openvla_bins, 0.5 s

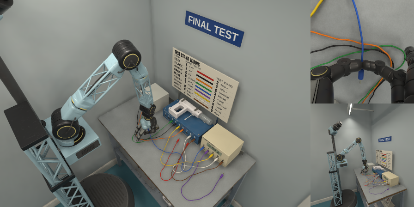R -44 222 1604, 2 70 71, -96 22 -19, 0, tips 0 -12 158, 30 100 175, 0 8 160, -30 99 175. Camera 1326, -4 -72 -69

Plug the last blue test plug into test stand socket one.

140 81 128 129 179 183 0 128 128 128 128 128 128 128 128 128 128 128 128
